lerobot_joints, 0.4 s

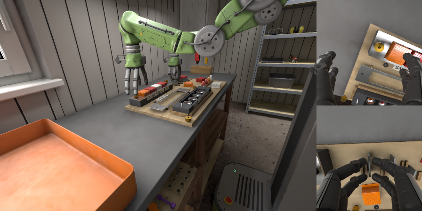R joints -11 24 36 31 144 110 -113, 610 -93 910, 0 0 -100, -2 -100 0, 9, tips 18 -12 146, 18 13 147, -18 13 146, -18 -12 146. L joints 14 35 -2 78 123 144 -141, 584 324 969, 0 0 -100, 35 -94 0, 126, tips 18 74 147, 18 -74 147, -18 -74 147, -18 74 147. Torso joints 818. Base. Camera 144 801 1152, 52 -75 -40, -83 -55 -6
{"right_j1.pos": -11.1, "right_j2.pos": 23.8, "right_j3.pos": 35.6, "right_j4.pos": 31.3, "right_j5.pos": 144.4, "right_j6.pos": 110.1, "right_j7.pos": -113.1, "right_grip.pos": 7, "right_thumb_x.pos": 18.3, "right_thumb_y.pos": -12.0, "right_thumb_z.pos": 146.2, "right_index_x.pos": 18.4, "right_index_y.pos": 12.5, "right_index_z.pos": 146.8, "right_middle_x.pos": -18.4, "right_middle_y.pos": 12.6, "right_middle_z.pos": 146.5, "right_ring_x.pos": -18.4, "right_ring_y.pos": -12.3, "right_ring_z.pos": 146.2, "left_j1.pos": 14.1, "left_j2.pos": 34.9, "left_j3.pos": -1.8, "left_j4.pos": 78.3, "left_j5.pos": 122.5, "left_j6.pos": 144.4, "left_j7.pos": -141.2, "left_grip.pos": 100, "left_thumb_x.pos": 18.4, "left_thumb_y.pos": 74.0, "left_thumb_z.pos": 146.6, "left_index_x.pos": 18.4, "left_index_y.pos": -74.1, "left_index_z.pos": 146.5, "left_middle_x.pos": -18.4, "left_middle_y.pos": -74.1, "left_middle_z.pos": 146.5, "left_ring_x.pos": -18.4, "left_ring_y.pos": 74.1, "left_ring_z.pos": 146.5, "t1.pos": 817.7, "forward.pos": 0.0, "left.pos": 0.0, "turn_left.pos": 0.0}

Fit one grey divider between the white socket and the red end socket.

{"right_j1.pos": -11.1, "right_j2.pos": 24.5, "right_j3.pos": 33.5, "right_j4.pos": 31.1, "right_j5.pos": 145.7, "right_j6.pos": 107.6, "right_j7.pos": -112.0, "right_grip.pos": 7, "right_thumb_x.pos": 18.3, "right_thumb_y.pos": -12.1, "right_thumb_z.pos": 146.1, "right_index_x.pos": 18.4, "right_index_y.pos": 12.6, "right_index_z.pos": 146.8, "right_middle_x.pos": -18.4, "right_middle_y.pos": 12.7, "right_middle_z.pos": 146.4, "right_ring_x.pos": -18.4, "right_ring_y.pos": -12.4, "right_ring_z.pos": 146.2, "left_j1.pos": 14.1, "left_j2.pos": 34.9, "left_j3.pos": -1.8, "left_j4.pos": 78.3, "left_j5.pos": 122.5, "left_j6.pos": 144.5, "left_j7.pos": -141.3, "left_grip.pos": 100, "left_thumb_x.pos": 18.4, "left_thumb_y.pos": 74.0, "left_thumb_z.pos": 146.6, "left_index_x.pos": 18.4, "left_index_y.pos": -74.1, "left_index_z.pos": 146.5, "left_middle_x.pos": -18.4, "left_middle_y.pos": -74.1, "left_middle_z.pos": 146.5, "left_ring_x.pos": -18.4, "left_ring_y.pos": 74.1, "left_ring_z.pos": 146.5, "t1.pos": 817.7, "forward.pos": 0.0, "left.pos": 0.0, "turn_left.pos": 0.0}
